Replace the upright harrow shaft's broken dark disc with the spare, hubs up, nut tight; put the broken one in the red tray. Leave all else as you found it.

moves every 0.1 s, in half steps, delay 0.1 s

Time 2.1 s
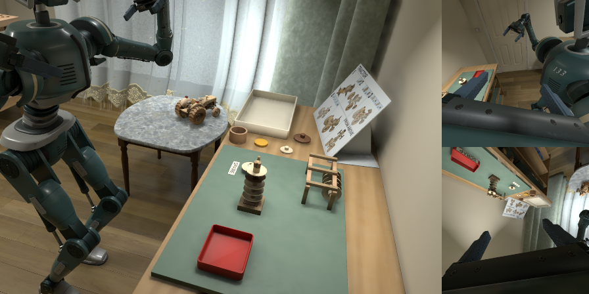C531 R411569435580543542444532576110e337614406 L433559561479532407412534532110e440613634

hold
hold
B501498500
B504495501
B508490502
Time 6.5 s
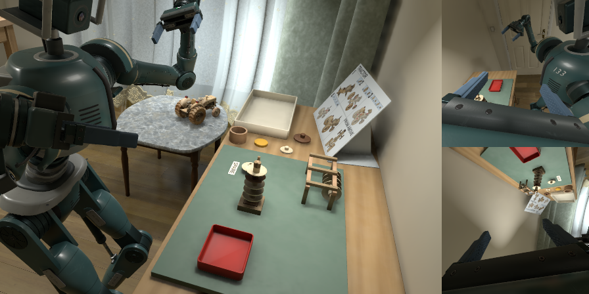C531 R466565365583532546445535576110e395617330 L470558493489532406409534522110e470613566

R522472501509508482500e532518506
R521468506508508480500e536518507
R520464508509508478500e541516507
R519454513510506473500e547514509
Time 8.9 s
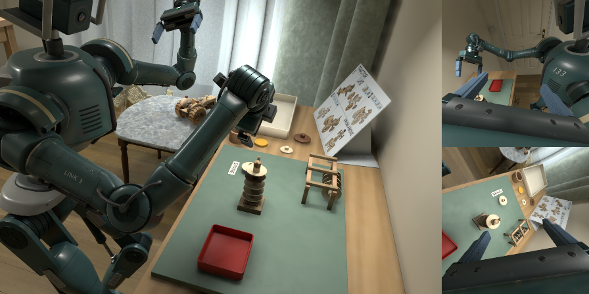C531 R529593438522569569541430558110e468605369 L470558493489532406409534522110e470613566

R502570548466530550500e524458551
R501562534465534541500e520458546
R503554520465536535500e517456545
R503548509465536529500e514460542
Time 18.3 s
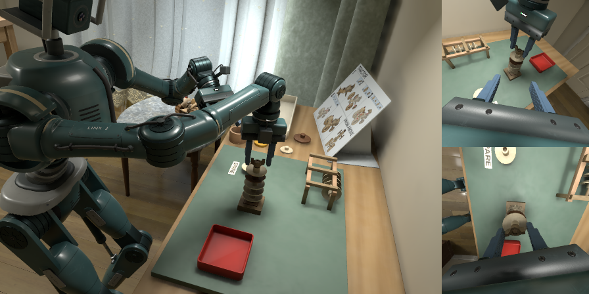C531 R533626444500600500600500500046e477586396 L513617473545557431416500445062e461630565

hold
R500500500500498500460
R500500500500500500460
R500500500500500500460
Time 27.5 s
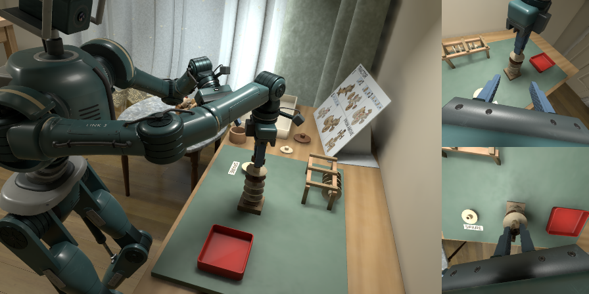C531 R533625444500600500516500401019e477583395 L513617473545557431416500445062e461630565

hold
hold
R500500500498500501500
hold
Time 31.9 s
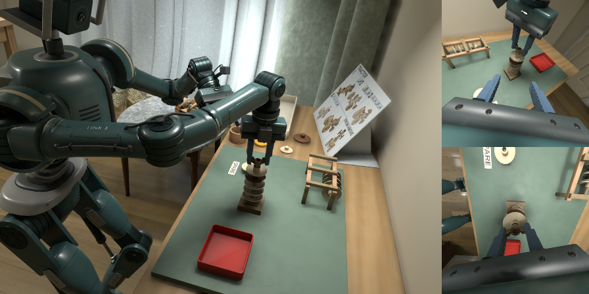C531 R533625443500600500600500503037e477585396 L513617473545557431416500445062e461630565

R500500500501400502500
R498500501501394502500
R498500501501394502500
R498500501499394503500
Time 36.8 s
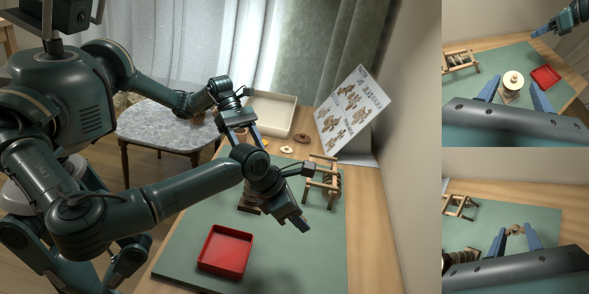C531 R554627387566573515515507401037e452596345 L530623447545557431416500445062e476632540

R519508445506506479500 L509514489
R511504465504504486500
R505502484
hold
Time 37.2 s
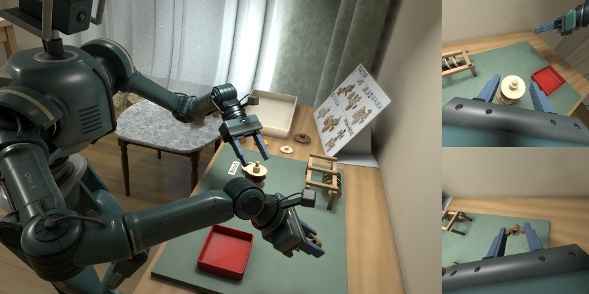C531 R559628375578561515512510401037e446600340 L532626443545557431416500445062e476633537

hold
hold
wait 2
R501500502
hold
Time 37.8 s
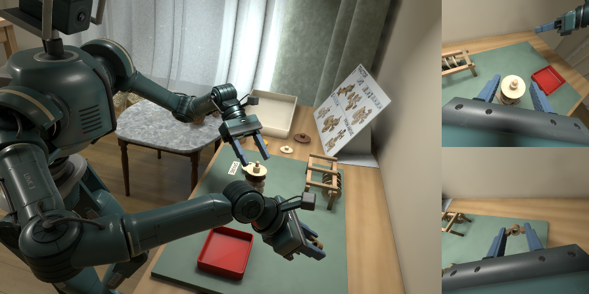C531 R559628374578561515511510401037e445601340 L532626444545557431416500445062e476633537

hold
hold
L504510494500498500460
L508518491500498500460
L506516492500500500460
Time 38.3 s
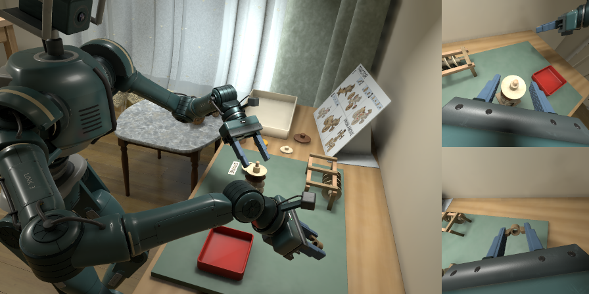C531 R559628374578561515511510401037e445601340 L533627443546557432417500445057e476634537

L502508495500500500460
L501504497500500500460
L500502500500500500466
L500500500
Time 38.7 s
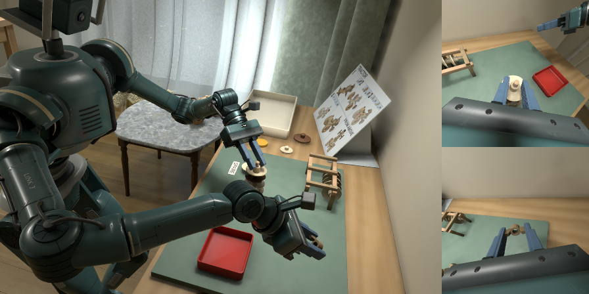C531 R559628374578561515511510401037e445601340 L534629442546557432417500445019e475635536

hold
hold
L500498500
L500488500
L500474500
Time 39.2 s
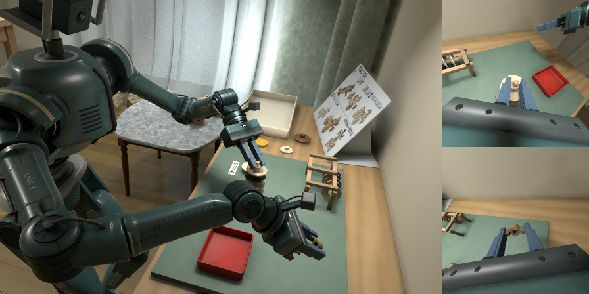C531 R559628374578561515511510401037e445601340 L534628442546557432417500445018e476634536

L498458501
L496450501
L489456510
L477470520e498496511
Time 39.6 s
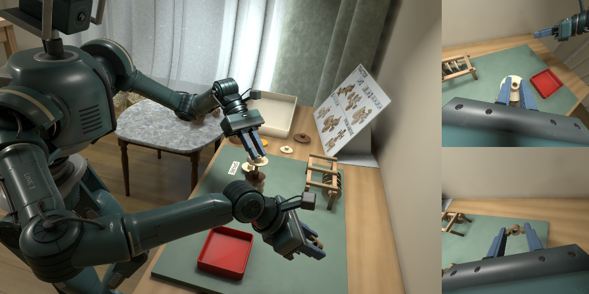C531 R559628374578561515511510401037e445601340 L533620442546557432417500444018e478631535

L458504538500502500500
L441536552
L437556557
L438564555
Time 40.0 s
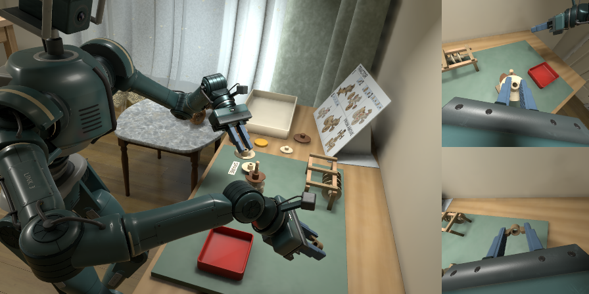C531 R559629374578561515511510401037e445600340 L523623451545557431416501445018e474633542

L452580544
L468592530
L482600517
L494598506
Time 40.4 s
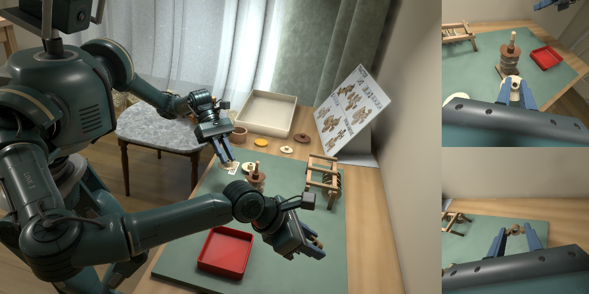C531 R559628374578561515511510401037e445600340 L514640459545557431416500445018e459641556

L500586500
L500566500
L500542500
L500526500
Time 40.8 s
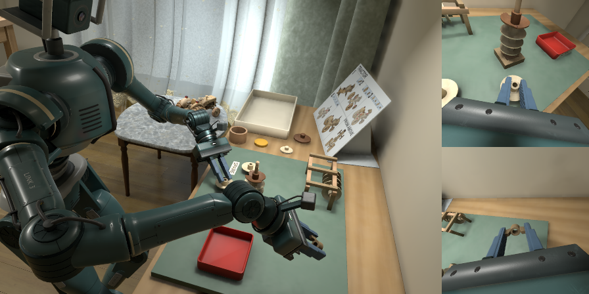C531 R559628374578561515511510401037e445600340 L513657460545557431416500446018e449646558

L500512500
hold
hold
L500502500501500502534
hold
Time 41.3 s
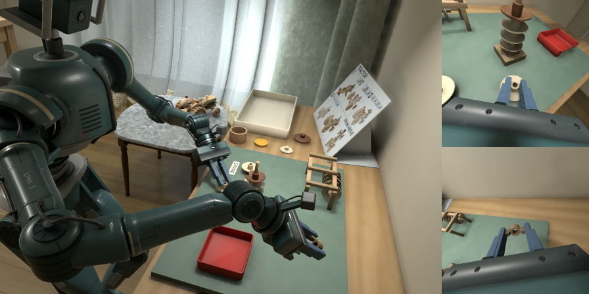C531 R559628374578561515511510401037e445600340 L513658460545557431416500446018e448647558

hold
hold
hold
hold
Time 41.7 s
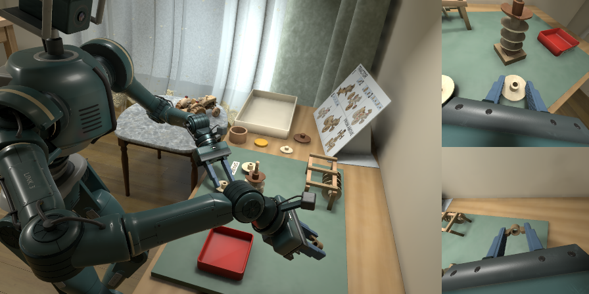C531 R559628374578561515511510401037e445600340 L513659460545557431416500446048e449647558

L501494502
L499484503
L499464503
L503442501
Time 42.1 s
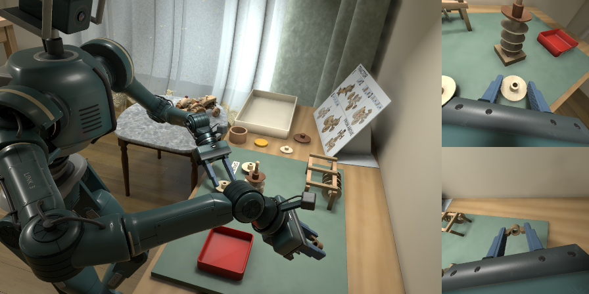C531 R559628374578561515511510401037e445600340 L513657460545557431416500446052e449646558

L516428492499500498500
L537424477
L549424464
L552424459498500501500
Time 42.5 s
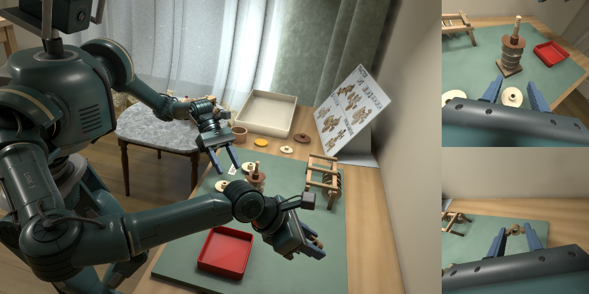C531 R559628374578561515511509401037e445600340 L517643458545556431416500445052e457643555

L551436457
L547456459
L539484459
L530508464
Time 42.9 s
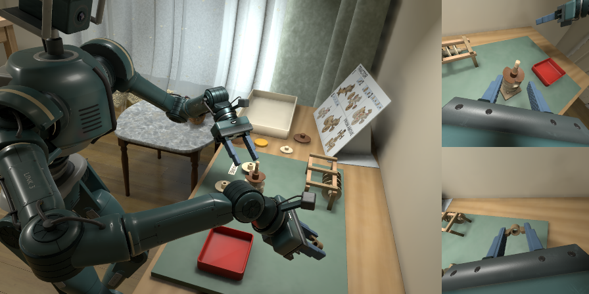C531 R559628374578561515511510401037e445600340 L528630449545556431416500445052e470637543

L522522471
L514522478499498498500
L508516487
hold
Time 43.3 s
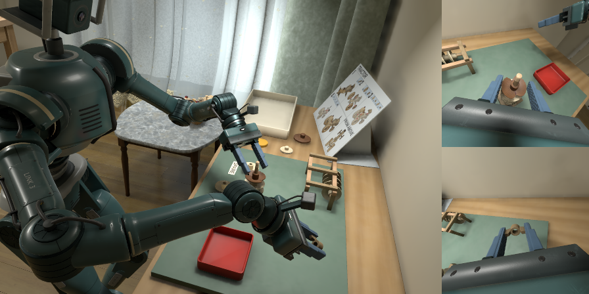C531 R559628374578561515511510401037e445600340 L533633443546556431416500445052e473638537

hold
L500500500
hold
L500500500500500500460
L500504500500500500460
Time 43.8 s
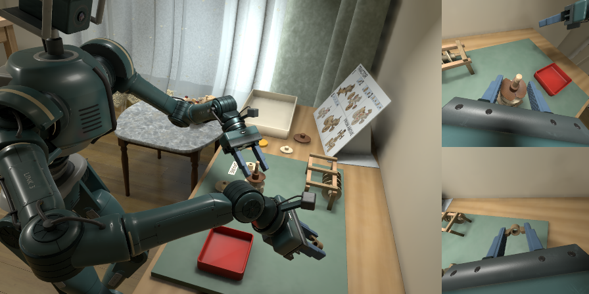C531 R559628374578561515511510401037e445600340 L533634442546556431417500445052e473638536

L500504500498500501460
L500502500500500500460
L501500502500500500500
L500500500
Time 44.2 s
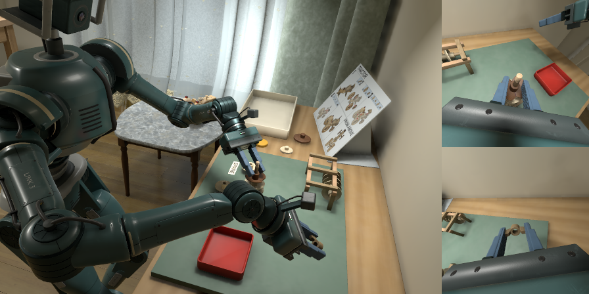C531 R559628374578561515511510401037e445600340 L533635442546556431417500445019e472638536

hold
hold
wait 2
L500494500
L500480500
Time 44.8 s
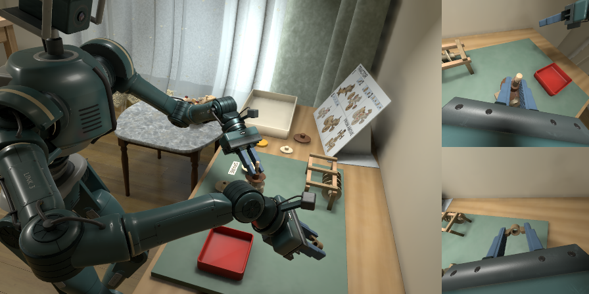C531 R559628374578561515511510401037e445600340 L533635442546555431417500445018e472638536

L500462500
L500450500
L500442500
L500440500
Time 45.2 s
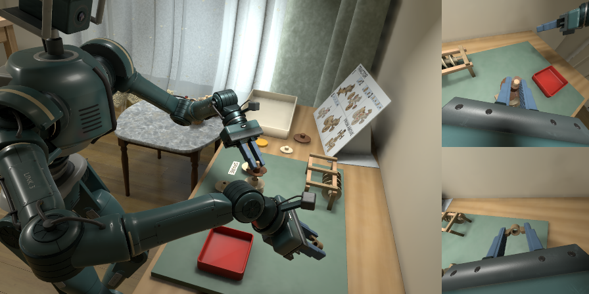C531 R559628374578561515511510401037e445600340 L534628442546555431417500445018e475635535

L493448485500502500500
L485464463500504500500
L474488437500506500500
L465510415500506500500
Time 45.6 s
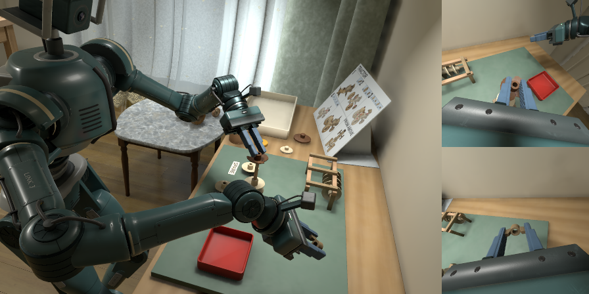C531 R559628374578561515511510401037e445600340 L532617438545556430416500446018e480630531

L460522402500508500500
L458526400500508500500
L458528400500508500500
L458530400500508500500
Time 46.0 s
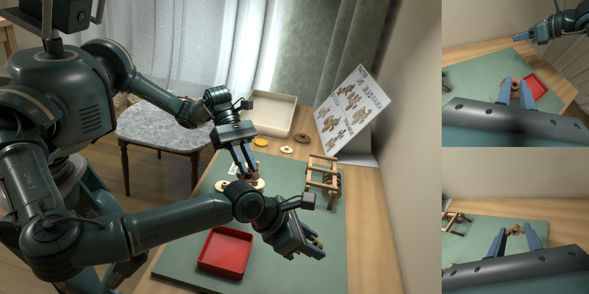C531 R559628374578561515511510401037e445600340 L524620419541556428413500451018e481630518

L463544409500508500500e484518434
L467564422500506500500
L478582446498504501500
L488590472
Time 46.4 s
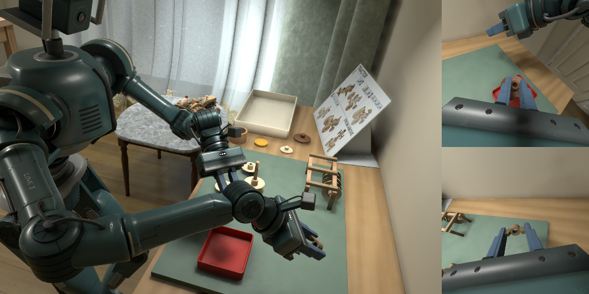C531 R559629374578561515511510401037e445600340 L515632398537556426410500456018e476636503

L495578491
L500554500
L500532500
R500500500
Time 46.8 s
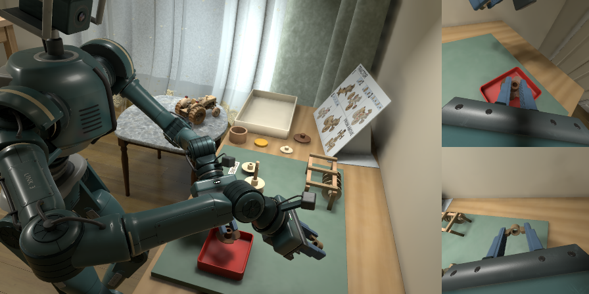C531 R559628374578561515511510401037e445600340 L514646396536555425410500456018e473641504

hold
hold
hold
L499510498
L499524498
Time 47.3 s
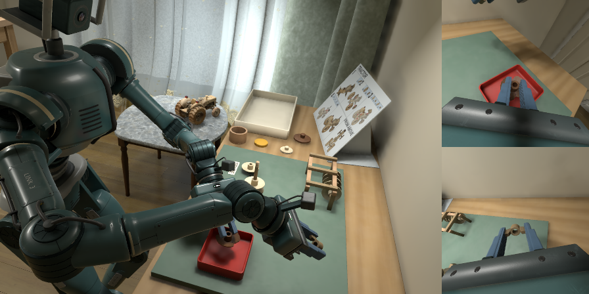C531 R559628374578561515511510401037e445600340 L514648396536555425410500456018e472641505

L501538496
L500544494
L499536496
L499524498
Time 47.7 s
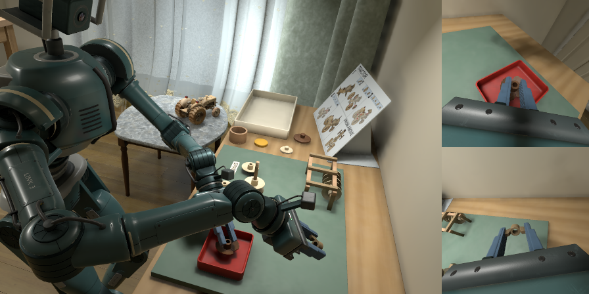C531 R559628374578561515511510401037e445600340 L514654395536555425410499456018e470643504

hold
L500504500
hold
hold
L500502500502500499540
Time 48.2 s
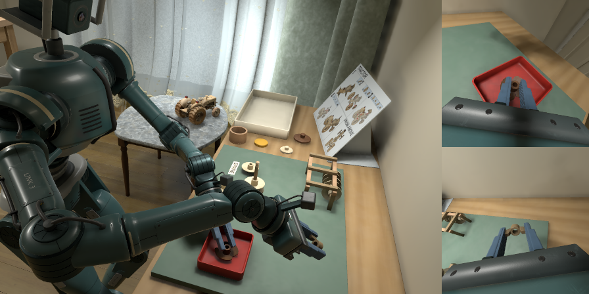C531 R559628374578561515511510401037e445600340 L514657395536555425410500456018e469644505

L500502500502500499540
L500500500500500500540
hold
hold
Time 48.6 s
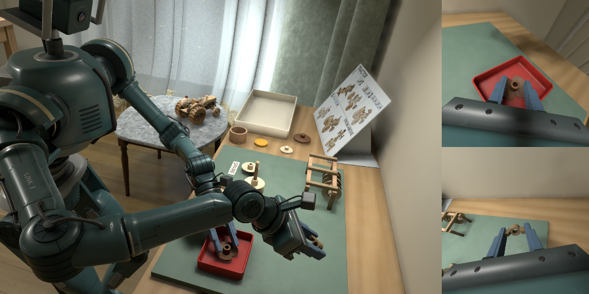C531 R559628374578561515511510401037e445600340 L514658395536555425410500456040e469644504

hold
hold
hold
L500492500
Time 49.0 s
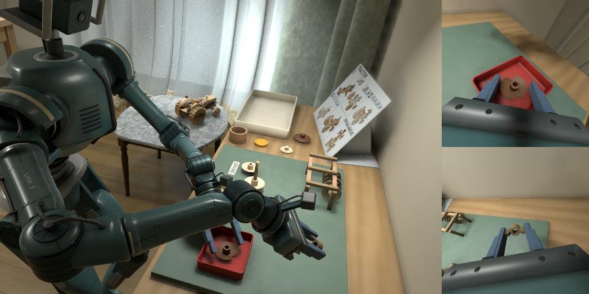C531 R559628374578561515511510401037e445600340 L514658395536555425410500456062e469644505

L499482503
L495462510
L493440522
L488436544
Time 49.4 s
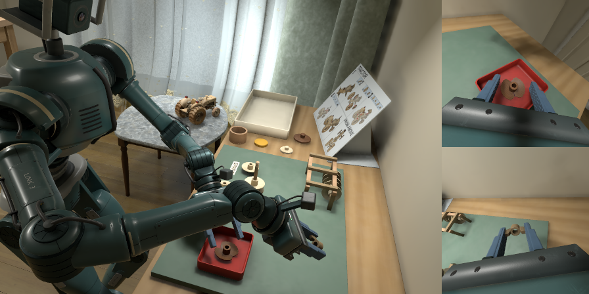C531 R559628374578561515511510401037e445600340 L513652396536555425410500456062e470643505

L481452574
L477474594
L477486601
L478490604
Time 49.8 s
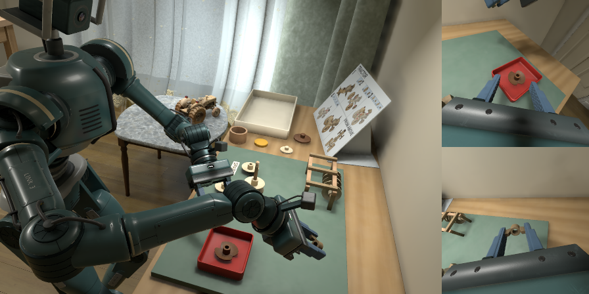C531 R559628374578561515511510401037e445600340 L509643412537555425410500456062e472643517

L481492606
L490496607500496500500
L503498607500492500500
L515502605503490501500
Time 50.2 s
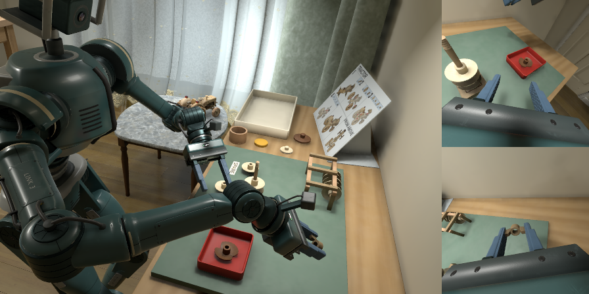C531 R559628374578561515511510401037e445600340 L507641438539555426411500454062e465643543

L527508605503488501500
L539512601501484502500
L547514600501482502500
L550514597503482501500
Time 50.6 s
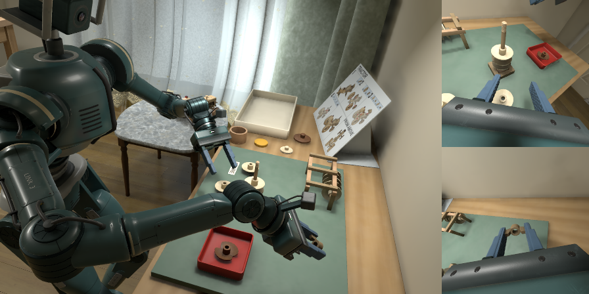C531 R559628374578561515511510401037e445600340 L514643460546556431417499444062e457639560

L552514596503480501500
L554514598502480499500
L552512596502480499500e470466548
L551520582501482502500
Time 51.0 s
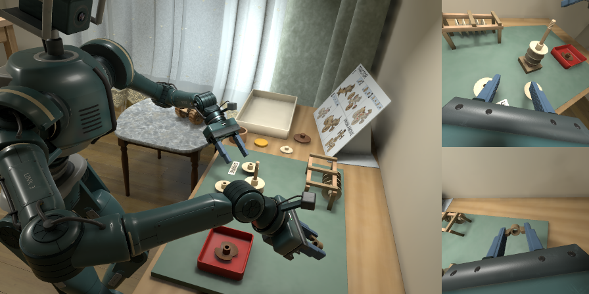C531 R559628374578561515511510401037e445600340 L524645478554557438425500434062e452635568

L552530554501486502500
L544536523500492500500
L530528500
L516518490502498499500
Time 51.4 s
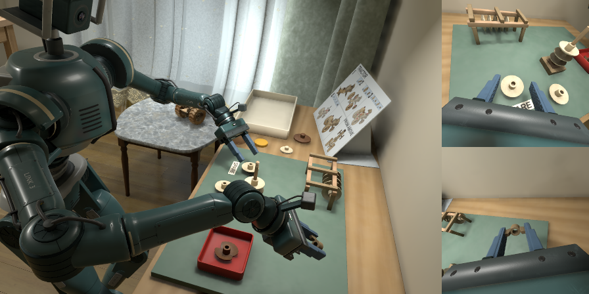C531 R559629374578561515511510401037e445600340 L534652488558558443430500428062e449632572

hold
hold
hold
hold
L501512497500500500460
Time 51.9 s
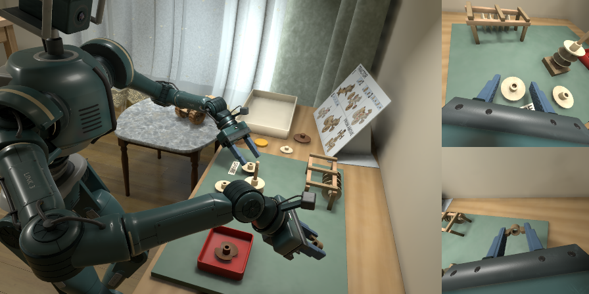C531 R559628374578561515511510401037e445600340 L535653486559558444431500428062e451634570

L503524497500500500460
L503520497500500500460
L503510497498500501460
L501504497498500501460
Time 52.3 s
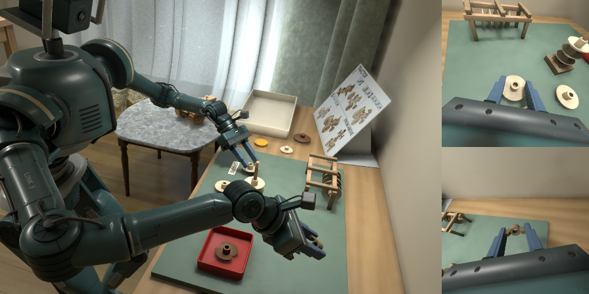C531 R559628374578561515511510401037e445600340 L536656486559558444431500428035e450635569

hold
hold
hold
hold
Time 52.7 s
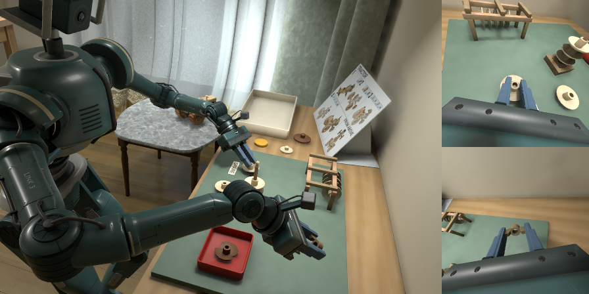C531 R559628374578561515511510401037e445600340 L536657486559558444431500428018e450636568

L500498500
L500486500
L500472500
L499452498
L499434492500502500500
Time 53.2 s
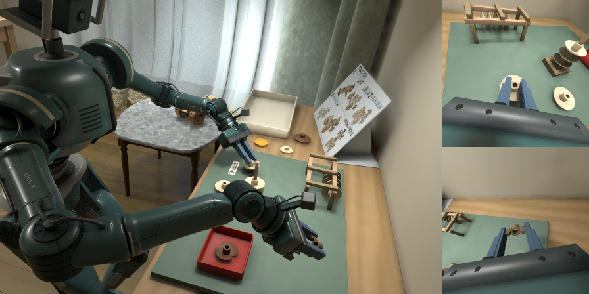C531 R559628374578561515511510401037e445600340 L536653486559558444431500428018e451635569

L497424472500508500500
L496420451500512500500
L495420436500516500500
L495418428500518500500
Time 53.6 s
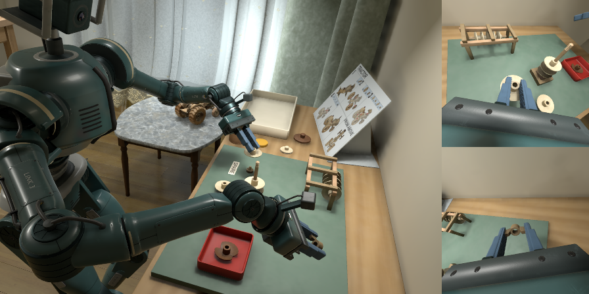C531 R559628374578561515511510401037e445600340 L535636478555558440427500432018e458631566

L495422424500518500500
L494424422500518500500
L494440415500514500500
L496456408500510500500
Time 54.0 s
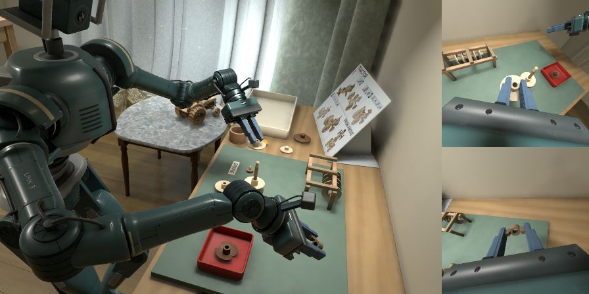C531 R559628374578561515511510401037e445600340 L534620462547558434418500442018e472627554

L498476406
L497492417
L498510446
L499520477
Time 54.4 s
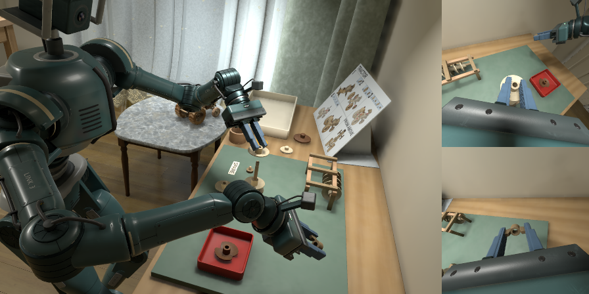C531 R559628374578561515511510401037e445600340 L533616443545558432417500445018e481623539

L501516496
hold
hold
hold
hold
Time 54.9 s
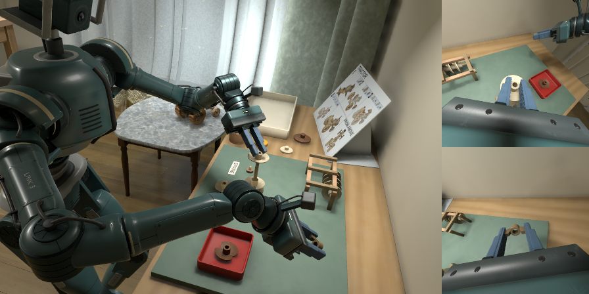C531 R559628374578561515511510401037e445600340 L534619442545558432417500445018e481625537

hold
L500502500
hold
L498506501
L500508500
L501512502
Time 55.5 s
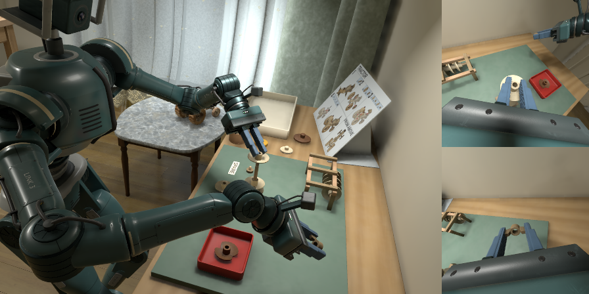C531 R559628374578561515511510401037e445600340 L533619442545558432417500445018e481625537

L499512503497500499500
L497510503497500497500
L499508503497500497500
L499508503497500497500
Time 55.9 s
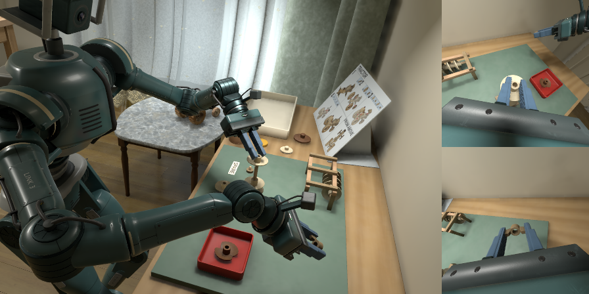C531 R559628374578561515511510401037e445600340 L533621442546557432417500445018e479627539

L499510503495500498500
L499510503
L501508502497500499500
L500508500
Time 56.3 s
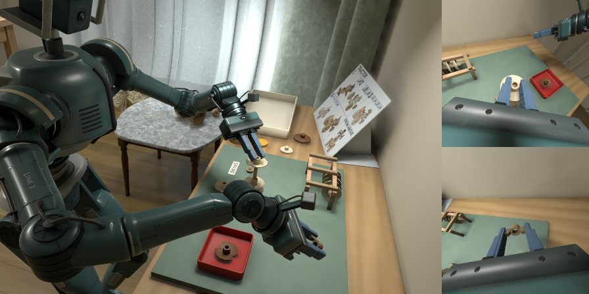C531 R559628374578561515511510401037e445600340 L533623443546554430417500445018e477629540

L501508497503500501500
L501508497505500502500
L502508495506500504500
L503510497506500504500
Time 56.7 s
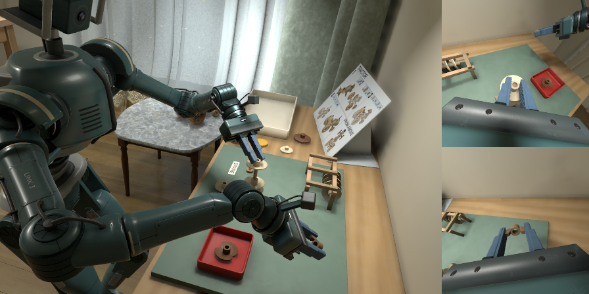C531 R559628374578561515511510401037e445600340 L533625442546556431417500445018e478629539

L501512497
L499512498503500501500
L500512500
L500512500
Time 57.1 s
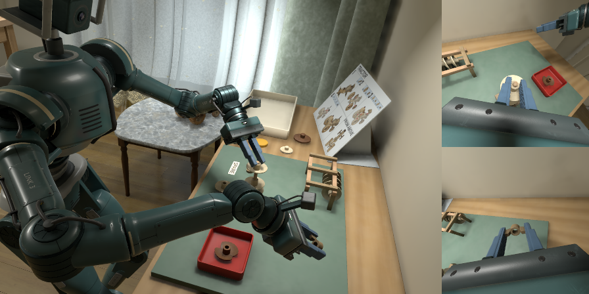C531 R559628374578561515511510401037e445600340 L533627442545558432417500445018e478629539

L500512500
L500512500
L500512500
L500512500
